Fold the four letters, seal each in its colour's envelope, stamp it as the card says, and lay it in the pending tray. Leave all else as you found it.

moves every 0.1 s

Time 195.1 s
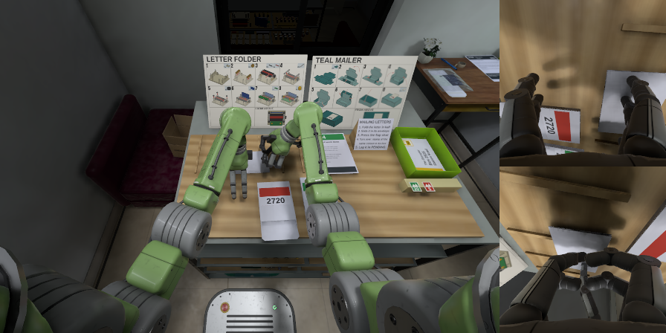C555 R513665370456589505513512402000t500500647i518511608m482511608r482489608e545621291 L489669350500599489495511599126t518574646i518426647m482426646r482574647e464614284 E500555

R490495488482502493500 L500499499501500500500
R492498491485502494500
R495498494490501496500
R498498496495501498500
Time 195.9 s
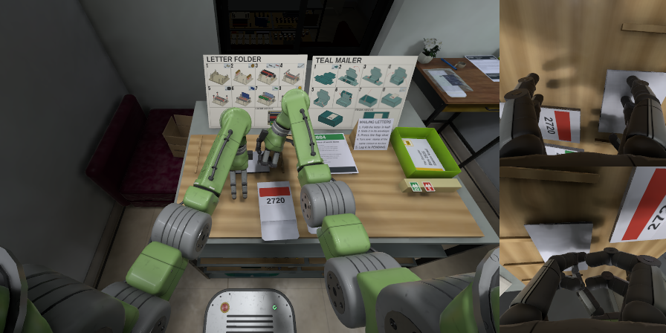C555 R510664366463592486510489401000t500500647i518511608m482511608r482489608e542613298 L490669350500599490495510599126t518574646i518426647m482426646r482574647e465614284 E500555

Rt503491503i500503509m500502509r500497509
Rt506469507i500517529m500517529r500482529
Rt511447505i500544538m500544538r500456538
Rt515440498i500553528m500553528r500447528
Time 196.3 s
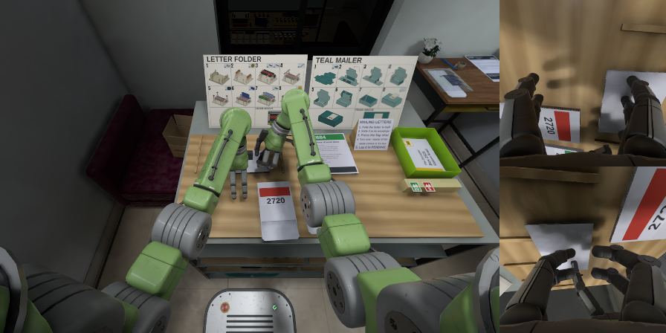C555 R510664366463592486510489401041t506471654i518528637m482528637r482472637e542613298 L490669350500599490495510599126t518574646i518426647m482426646r482574647e465614284 E500555

Ri500545510m500545510r500455510
Rt507476493i500525499m500525499r500475499
Rt503491496i500510498
Rr500496499
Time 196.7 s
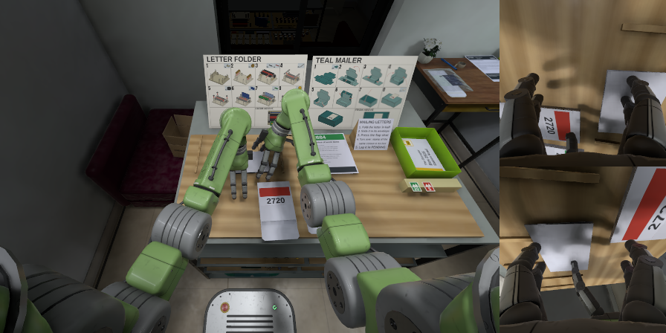C555 R510664366463592486510489401126t518427647i518573647m482573647r482428647e542613298 L490669350500599490495510599126t518574646i518426647m482426646r482574647e465614284 E500555

R499500499
R494504499i500501500
R489508498 L499498499
R491508498 L497490499
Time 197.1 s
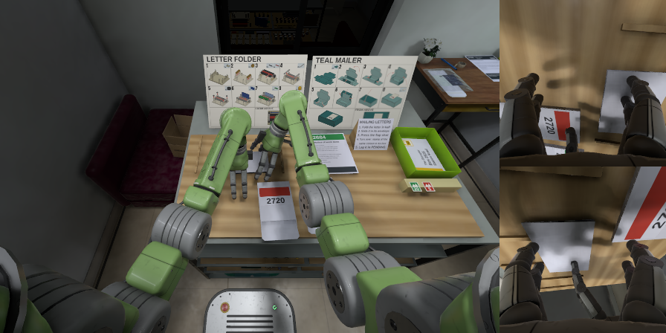C555 R507666366463592486510488401126t518426646i518574646m482574647r482426646e541613298 L490669350500599490495510599126t518574646i518426647m482426646r482574647e465614284 E500555

R497506498 L496481500
R500505498 L495478511501500503500
R500507497 L495481525503501508500
R500509496 L497490538505501511500
